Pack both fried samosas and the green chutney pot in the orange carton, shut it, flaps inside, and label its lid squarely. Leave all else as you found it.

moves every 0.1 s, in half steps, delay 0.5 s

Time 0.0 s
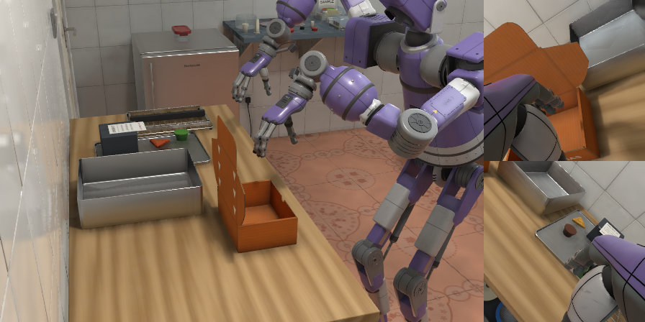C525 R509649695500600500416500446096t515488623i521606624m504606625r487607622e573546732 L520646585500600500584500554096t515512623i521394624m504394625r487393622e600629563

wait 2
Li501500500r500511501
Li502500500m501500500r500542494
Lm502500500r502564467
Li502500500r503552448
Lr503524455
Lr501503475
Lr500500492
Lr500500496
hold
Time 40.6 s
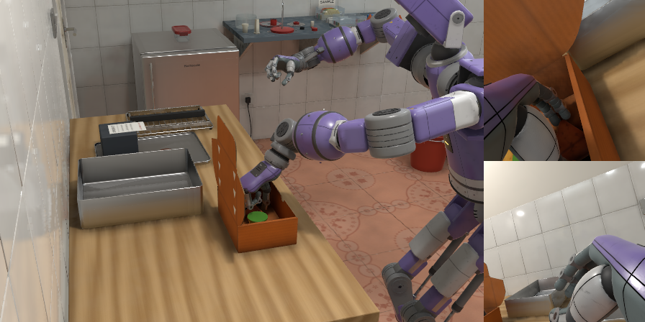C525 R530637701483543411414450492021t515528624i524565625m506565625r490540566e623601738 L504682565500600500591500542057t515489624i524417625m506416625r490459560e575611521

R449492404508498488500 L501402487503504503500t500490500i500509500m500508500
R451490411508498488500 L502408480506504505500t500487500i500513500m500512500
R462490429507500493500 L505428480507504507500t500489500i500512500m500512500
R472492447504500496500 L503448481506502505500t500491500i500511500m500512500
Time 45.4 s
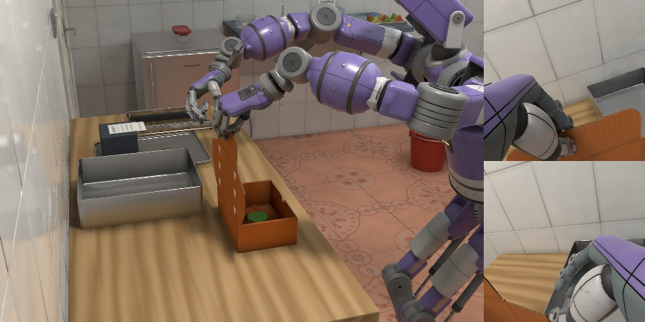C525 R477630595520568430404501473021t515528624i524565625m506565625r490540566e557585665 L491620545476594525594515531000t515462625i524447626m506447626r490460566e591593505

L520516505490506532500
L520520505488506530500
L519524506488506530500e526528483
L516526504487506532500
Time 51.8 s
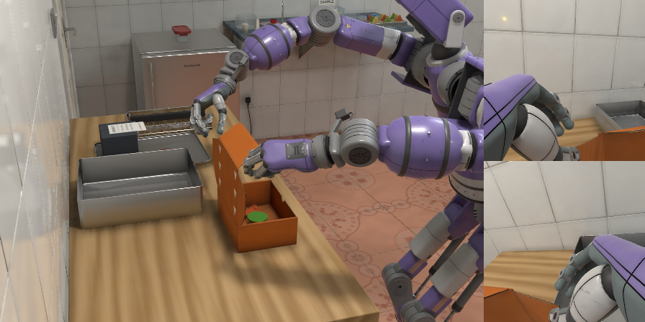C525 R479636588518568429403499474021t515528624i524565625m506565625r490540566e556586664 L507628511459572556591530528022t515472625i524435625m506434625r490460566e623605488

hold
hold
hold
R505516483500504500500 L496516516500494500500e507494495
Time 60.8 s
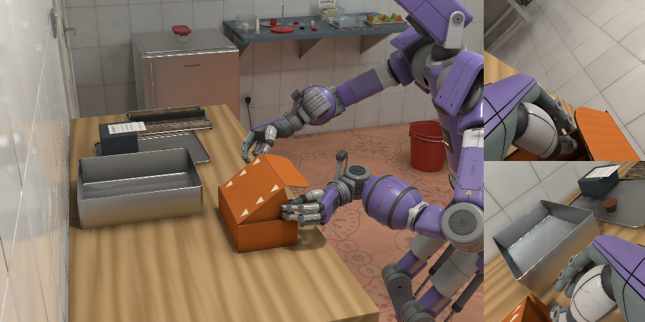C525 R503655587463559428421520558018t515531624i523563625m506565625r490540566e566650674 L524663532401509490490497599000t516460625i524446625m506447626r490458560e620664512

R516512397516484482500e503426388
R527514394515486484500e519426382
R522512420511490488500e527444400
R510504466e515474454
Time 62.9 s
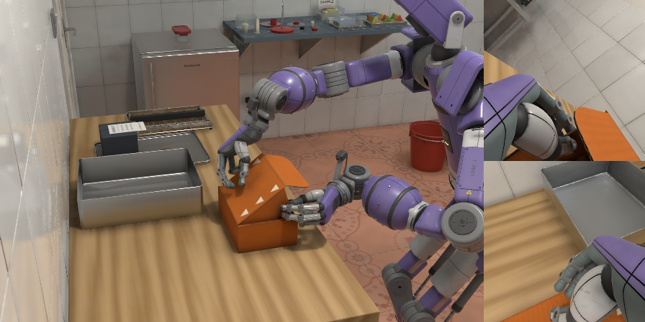C525 R495656552507581441416536540018t515530624i523563625m506564625r490540566e560616630 L523663532401509490490497599000t516461624i524446625m506447626r490458560e620663512

Lt500506500i500495500m500493500r500500501
Lt500510500i500490500m499487499r500501503
Rm500499501 Li500492500m499487499r500501505
Lt499505500m500494499r500501504
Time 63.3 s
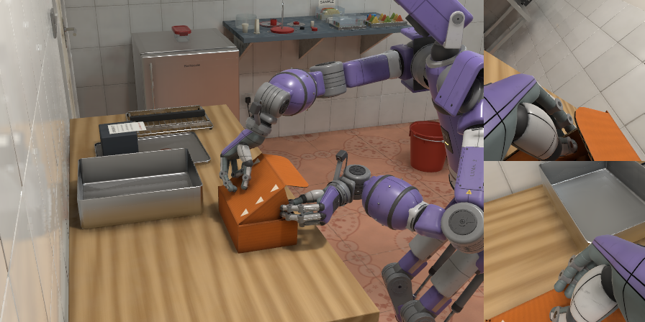C525 R496658552507581441416536540018t515530624i523563625m506564625r490540566e559616632 L524663532401509490490497599002t516462625i524445626m507446626r490458560e620663512

Lm501500500r500501503
hold
Lm500502500
Lr500500501
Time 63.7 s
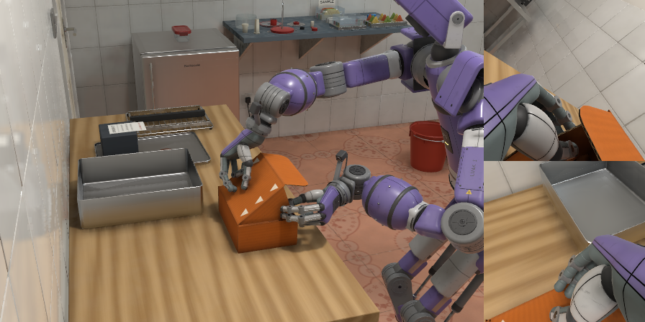C525 R496658552507581441416536540018t515530624i523563625m506564625r490540566e559616632 L523663532401509490490497599014t516468625i524439625m506438626r490458561e620663512

hold
Rm500500499
hold
L503500500
L514498502501500499500e514506502
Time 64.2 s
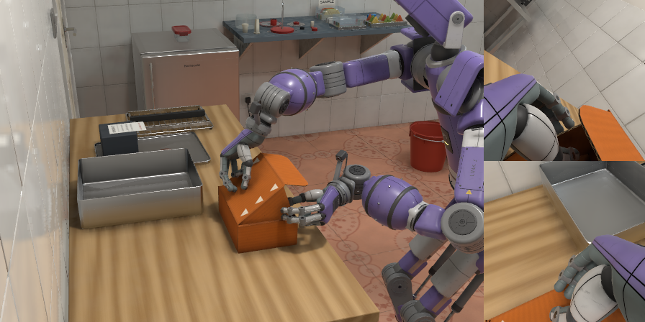C525 R496658552507581442416536540018t515530624i523563625m506563626r490540566e559616632 L523663532401509490490497599024t515473625i524434625m506434625r490460566e620663512

L530498506503502494500e533514503
L546496509505506491500e550516502
L553494505509508490500e559512498
Rm500500501 L541488476513510482500e561490478
L525480447516514477500t500497500i500503500m500502500e558466458
R500500500 L515470443517516475500t500496499i499502500m500501500e546452453
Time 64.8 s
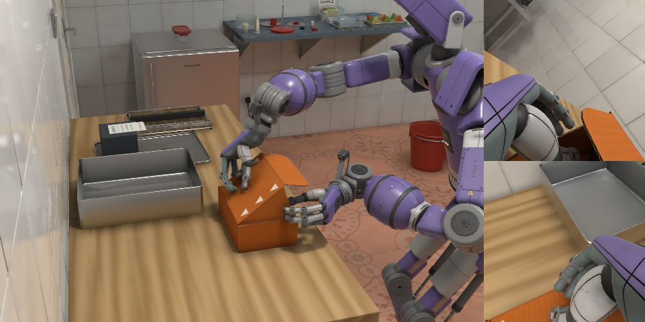C525 R496658552507581441416536540018t515530624i523563625m506563625r490540566e559616632 L526662533401510490490496599024t515473625i524434625m506434625r490460566e622664512

L510462457519516477500t501494498i499503499m500502499r500500497e528452458
L505454477519516477500t500499500i500501500m500499500r500501500e506464470
L502448491519516474500t500497500i500502500m500502500r500500499e484474479
L500444497519516474500i500502500r500499498
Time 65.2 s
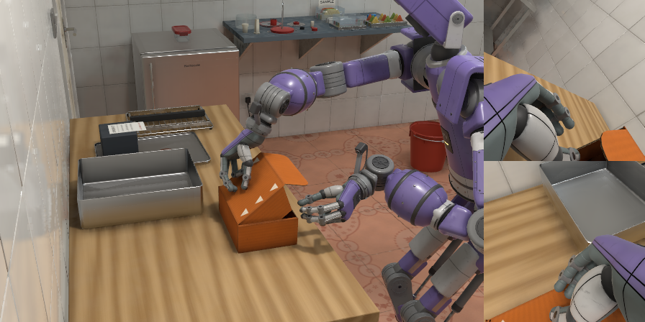C525 R496658552507581441416536540018t515530624i523563625m506563625r490540566e559616632 L535661530402522499496489599024t515473625i524434625m506434625r490460566e634665511

Rm499500500 L499444499519518477500t500501500i500499500m500501500r500500501
L500444500517518475500i500499500r500500502
L500446503519516474500e459440471
Rm500501500 L498450514520516475500e454442476
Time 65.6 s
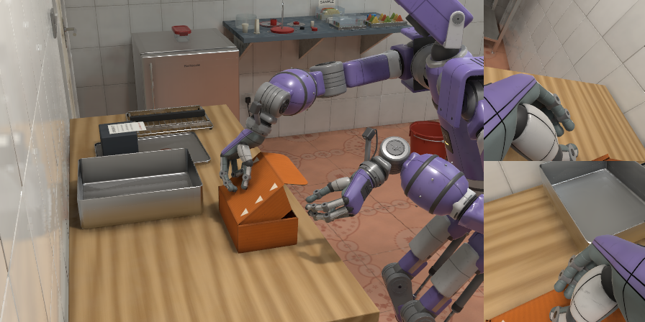C525 R496658552507581441415536540018t515530624i523563625m507563626r490540566e559616632 L537653523409538515505475597017t515468624i524437625m506435625r490460565e640656502

L495460528520516475500m500501500
L491478554516516477500e435470503
Rm500501500 L486496580515516478500e434468507
L485506593515514481500e431472513
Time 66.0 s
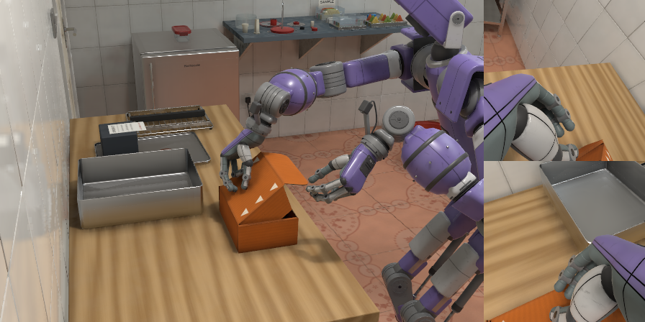C525 R496658552507581441415536540018t515530624i523563625m506563625r490540566e559616632 L538641524420551532511460591017t515469624i524437625m506436625r490460566e633648497

L484512594513512482500e432484521
L483516593512510484500e430492528
L482518584512510487500e442490528
L484530556508506491500e467500518
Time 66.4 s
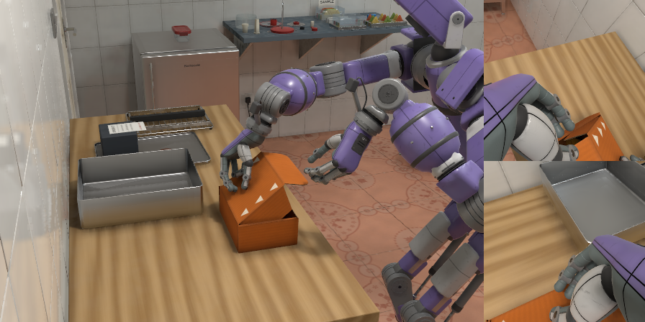C525 R496658552507581442416536540018t515530624i523563625m506563625r490540566e559616632 L537634533435559548513446583017t515469624i524437625m506437625r490460566e621638494

L483538528e489512512
R503502500t499500500 L486540509
L490540502499502501500
Re499494504 L490540499490500505500
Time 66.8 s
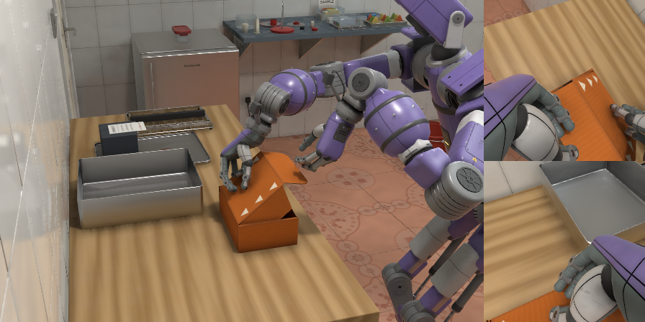C525 R496658552507581441416536540018t516530624i523563625m506563625r490540566e559616632 L534637554447561559512437576017t515469624i524437625m506437625r490460566e605633499

L486536498482498511500m500499501
L483526498478498512500
R500502500m501499501 L480520498479498511500
Re499492501 L479516497481498509500
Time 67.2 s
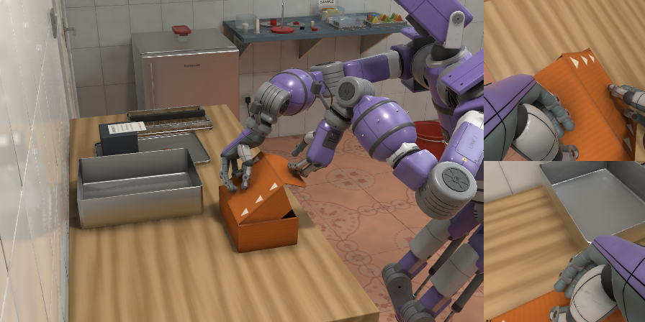C525 R496658552507581441415536540018t515530624i523563625m506564625r490540566e559616632 L531645560450561561512435575017t515469624i524437625m506437625r490460566e601635502

R503502500 L483516498483498509500i501498501
R507504498e497492506 L496522502488498508500i501497501
R511508497m499499500e497494506 L510532504e512522505
R511512497 L516536504499500501500i501496501
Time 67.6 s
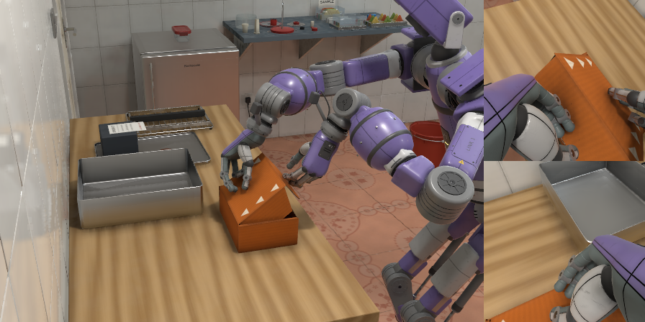C525 R497658552507581441415536540019t515530624i523563625m506564625r490540566e559616633 L527652559445565553515446583016t515469624i523438625m506437626r490460566e601638503

R508512497m499498499 L517534505499500501500
R506510497 L530518509
L541502511
Rm499500500 L530498506i499500500
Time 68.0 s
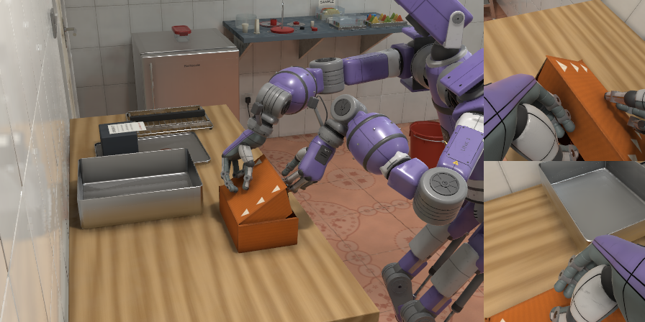C525 R497658553507581442415536540019t515530624i523563625m507564626r490540566e558614633 L525657559441567544517457588017t515469624i524438625m506437626r490460566e600640505

Li499501500
Li499502499
Rm500501501
Rm500502501
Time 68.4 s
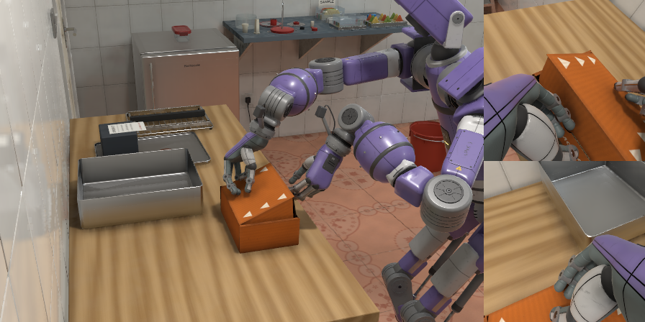C525 R498660552507581442415536540017t515530624i523563625m507562625r490540566e558614634 L531662560440567544517457589018t515469624i524435626m506437626r490460566e604644505

hold
Rm500503501 L501480501
L503446503
L499426499e469468501
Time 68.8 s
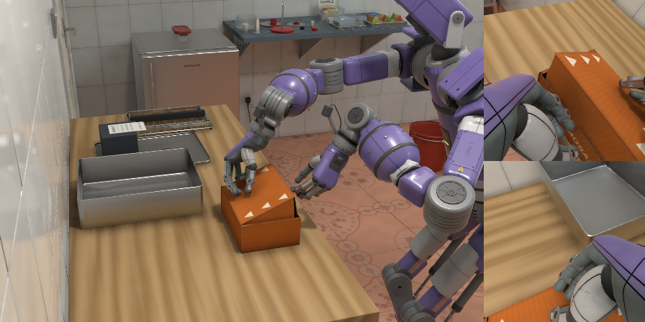C525 R498660552507581441415536540017t515530624i523563625m506562625r490540566e558614634 L533662561440567544517457589017t515469624i523437625m506437626r490460566e605644504

Rm500503501 L491426492
R500502500 L475448480
Rm500503502 L453480468
Rm500503502 L437502459
L433508455
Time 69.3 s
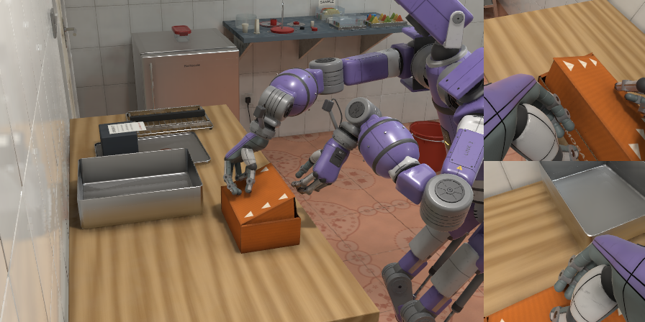C525 R499660552507581441415536540018t515530624i523563625m506562625r490540566e558614634 L534656561440567544517457589017t515469624i523437625m506437626r490460566e602643505

Rm500504502 L455518466
L490534488
R498494509 L511546500e522512491
R495480523m500505502 L516548504
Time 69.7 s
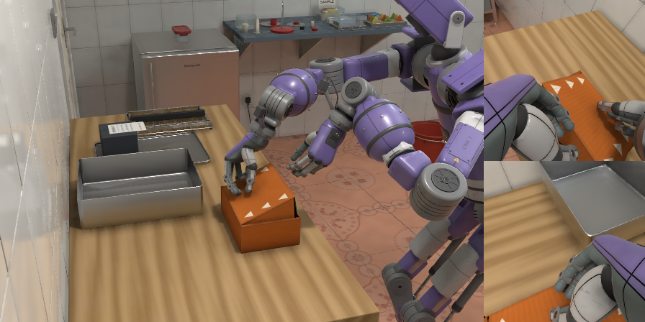C525 R499660552507581441415536540018t515530624i523563625m506563625r490540566e558614634 L528645557441567544517457589017t515469624i523437625m506437626r490460566e598637505

R490468534m500500499 L514546505
R489464539m500498499e489478539 L510542504m500499500
R490468537m500497499e490474534 L507534501
R490466537 L504528501
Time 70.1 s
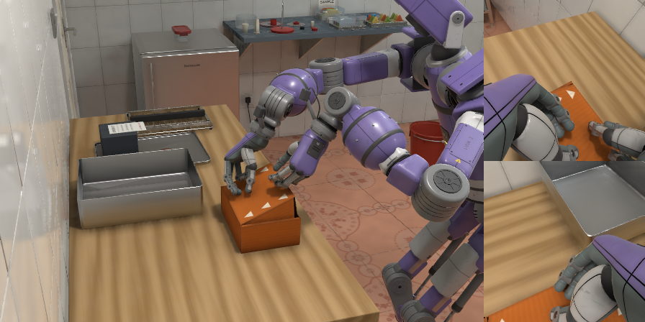C525 R499660552507581441415536540018t515530624i523563625m506562625r490540566e558614634 L519650551441567544517457589017t515469624i523437625m506437626r490460566e600638504

R494474527 L501516501
R496486513
L500502500
hold
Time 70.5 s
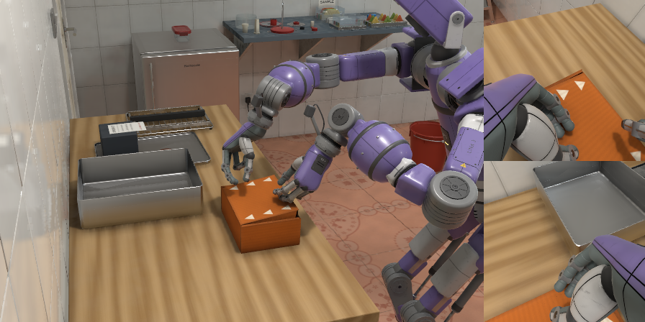C525 R497654558507581441416536540019t515530624i523563625m506565626r490540566e556612641 L522659551440567544517457589017t515469624i523437625m506437625r490460566e604641503

hold
hold
R464478516501496520500t500495500i500506500m500506500 L500486500
R426456533500492541500t500494500 L500472500
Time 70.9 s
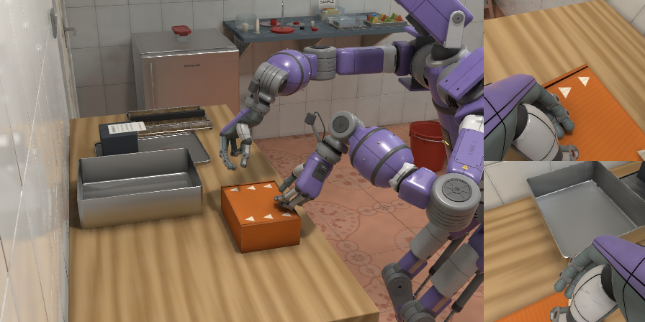C525 R496649564507581441415536540018t515530624i523563625m506563626r490540566e554608646 L523663551440567544517457589017t515469624i523437625m506437625r490460566e606642503

R418446542500490547500 L499466501
R422440543503488547500 L499468501
R432436541506486546500e499478540 L500480500
R437436545509486549500
R447436543510486548500
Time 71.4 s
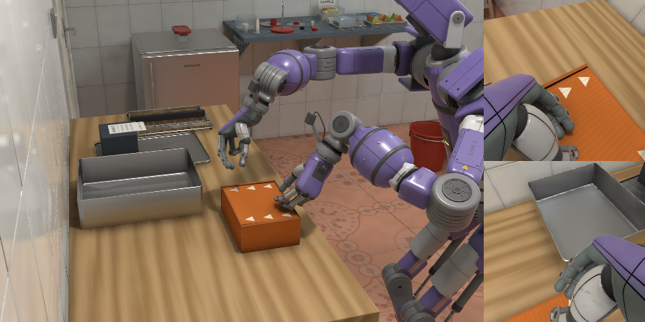C525 R492647565503581442413531539020t515529624i523564625m506564626r490540566e554608647 L523662551440567544517457589017t515469624i523437625m506437625r490460566e606642503

R452434543512484546500
R459436541514484543500
R465436541517484543500
R475440539519484542500e504484537
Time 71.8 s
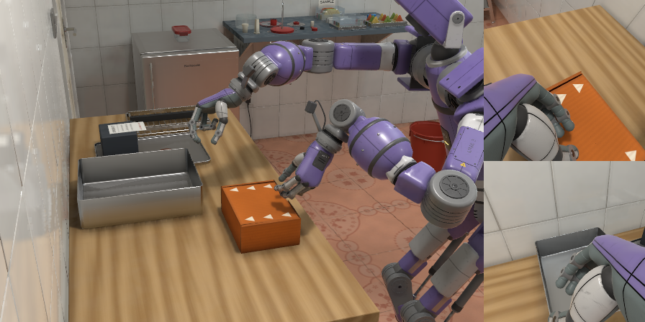C525 R474634575480580443405497530030t515524624i523569625m506569626r490540566e553604655 L523656551440567544517457589017t515469624i523437625m506436625r490460566e603640503

R479442540520482543500e506484541
R483448539523482540500 Le500494497
R489454536521484536500
R497470521512490522500
